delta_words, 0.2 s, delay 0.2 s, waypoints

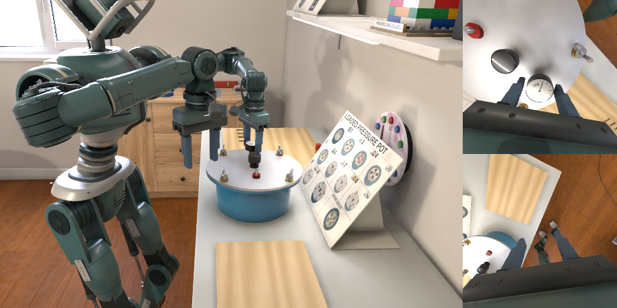R -62 341 777, 0 100 0, -79 0 -62, 58. L 75 462 1163, 0 100 0, -48 0 88, 59. Base. Camera 635, 1 39 92, 100 -1 0

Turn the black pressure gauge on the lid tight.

R up 1 L up 1 ccw 52 B500500500
